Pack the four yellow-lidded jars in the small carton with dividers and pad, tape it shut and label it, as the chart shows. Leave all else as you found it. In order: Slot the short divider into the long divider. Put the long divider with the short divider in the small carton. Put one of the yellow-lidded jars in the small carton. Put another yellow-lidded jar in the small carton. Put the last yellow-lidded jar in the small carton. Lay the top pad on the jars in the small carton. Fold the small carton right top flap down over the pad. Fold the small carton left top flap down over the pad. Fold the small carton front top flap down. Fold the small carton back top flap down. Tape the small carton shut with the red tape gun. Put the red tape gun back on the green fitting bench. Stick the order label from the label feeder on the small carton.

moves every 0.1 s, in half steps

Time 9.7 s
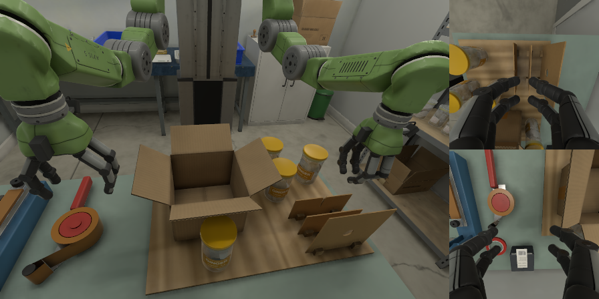C539 R438584320500600500598500518086t518449646i518551647m482551647r482449647e443548392 L588594341499600501518501402013t518515646i518485646m482485646r482515646e563548412

L505576475
L501562494496500498500
L500542502
L498520504
hold
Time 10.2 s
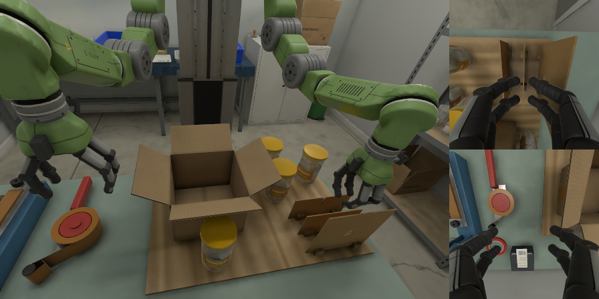C539 R438584320500600500598500518086t518449646i518551647m482551647r482449647e443548392 L589608338500600500518500402013t518515646i518485647m482485647r482515646e564553410

hold
hold
hold
hold
hold
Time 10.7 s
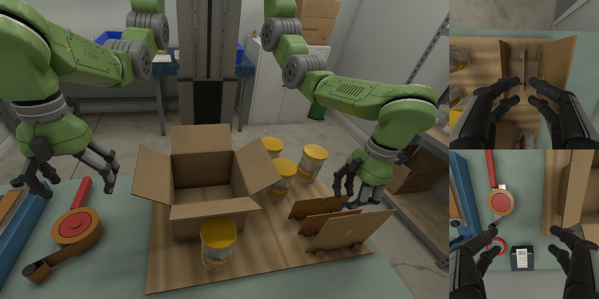C539 R438584320500600500598500518086t518449646i518551647m482551647r482449647e443548392 L589608337500600500518500402013t518515646i518485647m482485646r482515646e563553411

L501496506
hold
hold
hold
L496518502
L494540503
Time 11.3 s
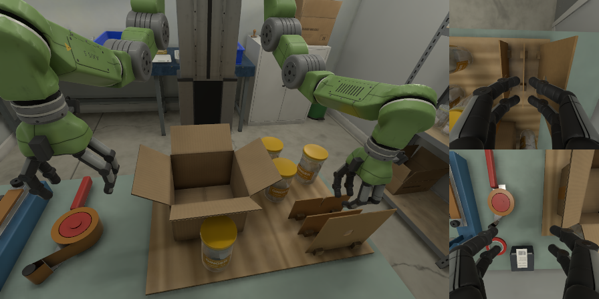C539 R438584320500600500598500518086t518449646i518551647m482551647r482449647e443548392 L588609338500600500518500402013t518515646i518485647m482485646r482515646e563554411

L494554501
L494558501
L494554501
L496544502
L498532502
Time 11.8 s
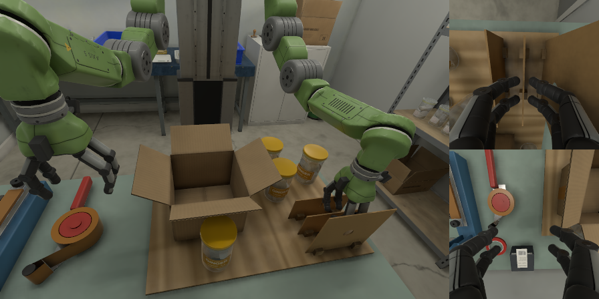C539 R438584320500600500598500518086t518449646i518551647m482551647r482449647e443548392 L587624337500600500518500402013t518515646i518485647m482485646r482515646e563557411

L498526504t500498500i500503500m500503500r500497500
L498514502t500496500i500505500m500505500r500495500
Lt500496500
Lt500496500i500505500m500505500r500495500
Lt500496500i500505500m500505500r500495500
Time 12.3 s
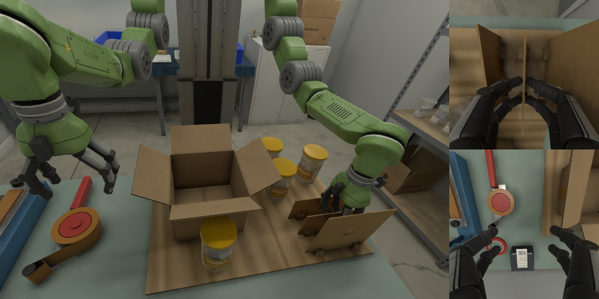C539 R438584320500600500598500518086t518449646i518551647m482551647r482449647e443548392 L587628337500600500518500402004t518510646i518490647m482490647r482510647e563558411

Lt500496500i500505500m500505500r500495500
L500494504t500498500i500501500m500501500r500499500
L500470504t500495498i500509496m500509496r500491496
L500442502t500489494i500517491m500517491r500483491
L500416502t500485492i500523487m500523487r500477487
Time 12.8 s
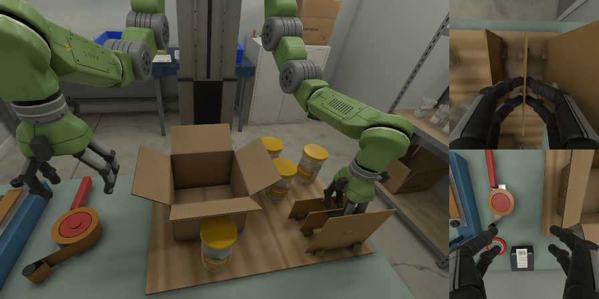C539 R438584320500600500598500518086t518449646i518551647m482551647r482449647e443548392 L587621337500600500518500402000t518507646i518493646m482493647r482507647e562557411

L500400504
L499396510502496502500
L496398519502488502500
L494408535502472500500
L491426547502454500500
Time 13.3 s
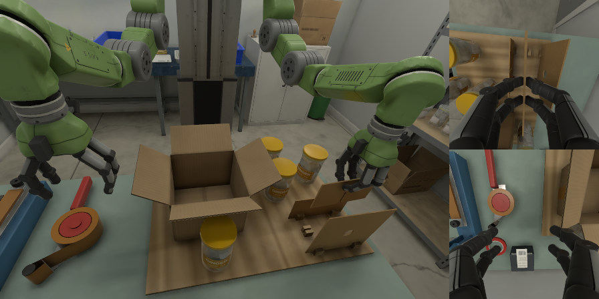C539 R438584320500600500598500518086t518449646i518551647m482551647r482449647e443548392 L586595341500600499528499404000t518507646i518494646m482493646r482507646e562551413

L493456541502440502500
L497482527502432502500e497490512
L500496516502428500500e497490506
L500500514502428500500e497496506
L498500514500428500500
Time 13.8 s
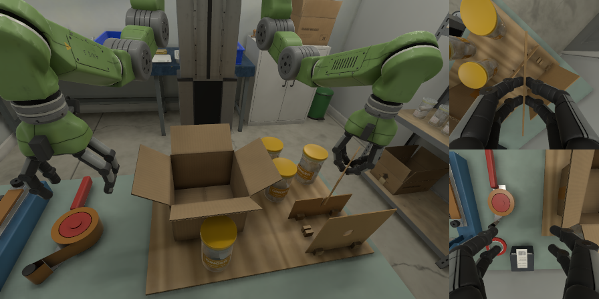C539 R438584320500600500598500518086t518449646i518551647m482551647r482449647e443548392 L585589348500600500579500439000t518507646i518494646m482493646r482507646e561550418

L498498514500428500500
L497500512500430502500
L497506512500432502500
L499528510502440500500
L499550506502450500500
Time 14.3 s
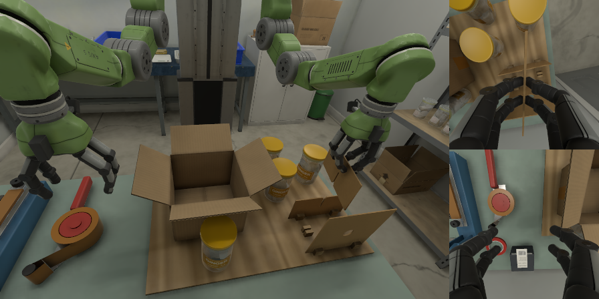C539 R438584320500600500598500518086t518449646i518551647m482551647r482449647e443548392 L584592351500600500600500499000t518507646i518494646m482493646r482507646e561555420

L498552504500464500500
L500540502500476500500
L500520502498488500500
hold
hold
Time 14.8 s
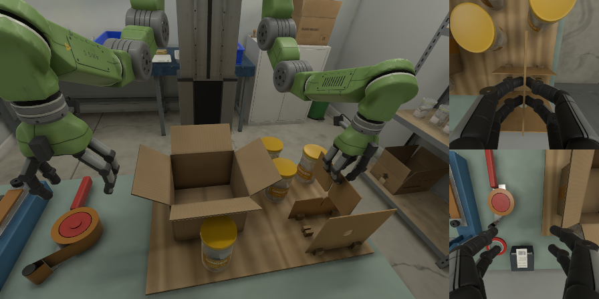C539 R438584320500600500598500518086t518449646i518551647m482551647r482449647e443548392 L584601351500600500598500519000t518507646i518494646m482493646r482507646e560561421

hold
L500514504
L500528504
L502532502
L502532502
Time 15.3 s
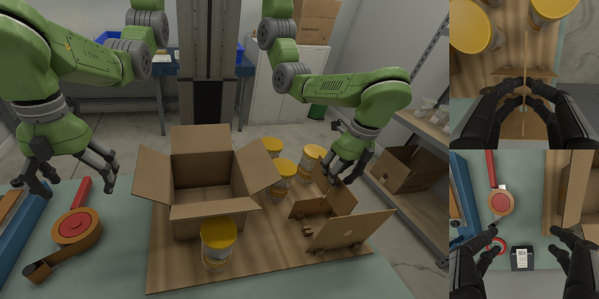C539 R438584320500600500598500518086t518449646i518551647m482551647r482449647e443548392 L584606351499600500598500518000t518507646i518494646m482493646r482507646e560563422

L500534504
L498534504
L498540502
L500548502
L500552502
